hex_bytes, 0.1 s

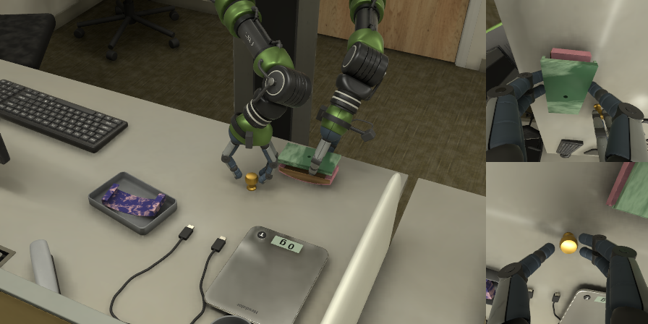R 13 865 1044, 0 100 -1, 100 0 -9, 36, tips 0 -27 145, 12 26 146, -12 26 147. L 167 854 1080, -22 97 12, -43 1 -91, 60, tips 0 38 145, 12 -38 147, -12 -38 146. Base. Camera 907, 0 62 78, 100 0 0

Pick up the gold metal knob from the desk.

8017FE809800800800CAA8007E381380081580C80080080080B80581F800800800A69800800800800800800800800800800800800
